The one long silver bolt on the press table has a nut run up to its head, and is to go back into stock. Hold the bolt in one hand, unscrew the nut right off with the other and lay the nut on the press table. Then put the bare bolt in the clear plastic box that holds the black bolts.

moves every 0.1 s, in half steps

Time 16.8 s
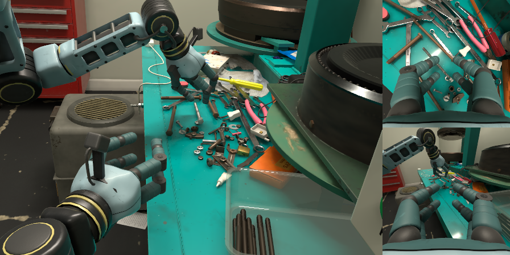C528 R487571361533500594594500467023t519480631i519520631m481520631r481480631e417569253 L512582449543583536581483443022t519519631i519481631m481480631r481520631e419564417

L498498486493456502500t500499500i500501500m500501500r500499500e520476539
L497500488493456502500t500502501i500497501r500501501e522474540
L497498488493456502500e527474537
L496498489492456504500i500497501e531478532
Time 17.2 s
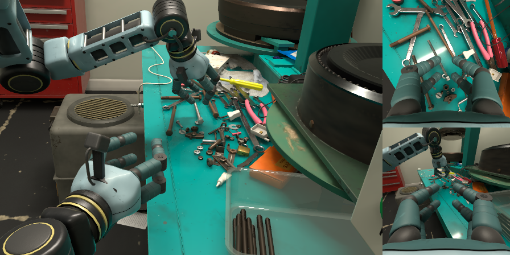C528 R487571361533500594594500467023t519480631i519520631m481520631r481480631e417569253 L512582447532585542592483465020t519518631i519482631m481482631r481518631e422560423

L497498488492456504500e536482526
L497500488490458503500e537484522
L498500486490458503500e536484519
L497502488492460504500e535484517
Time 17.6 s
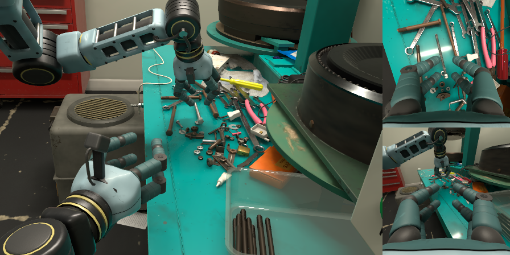C528 R487571361533500594594500467023t519480631i519520631m481520631r481480631e417569253 L511582445520588544598483488021t519519631i519481631m481481631r481518631e427558427

L497510490493464502500e528482517
L499522492496470502500e518484517
L498526493496480502500e509486515
L498520496
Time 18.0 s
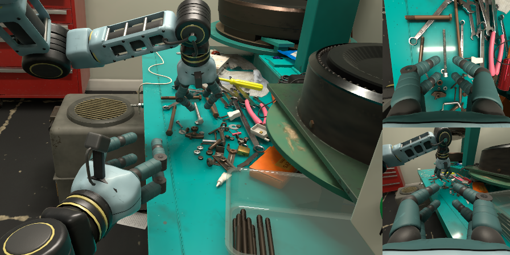C528 R487571361533500594594500467023t519480631i519520631m481520631r481480631e417569253 L511585444511589544599485506021t519519631i519481631m481481631r481518631e431555429

hold
hold
hold
hold
L504502495498500512500e522490507
